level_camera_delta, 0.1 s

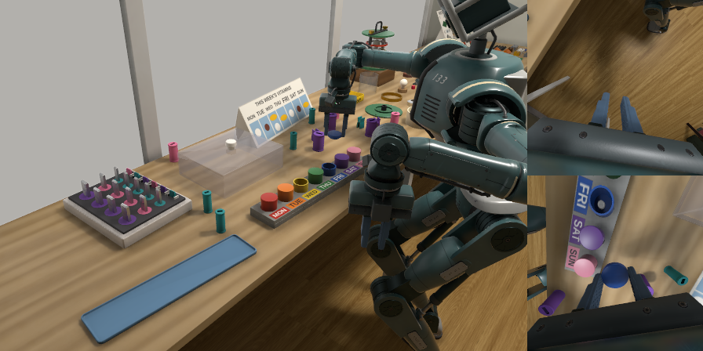R 230 574 1284, 0 100 1, -98 0 21, 44. L 214 532 674, -1 100 0, 99 1 -16, 21. Base. Camera 685, 0 50 87, 100 0 0

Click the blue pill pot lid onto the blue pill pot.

R487501447499500500490 L500500500 B500500500
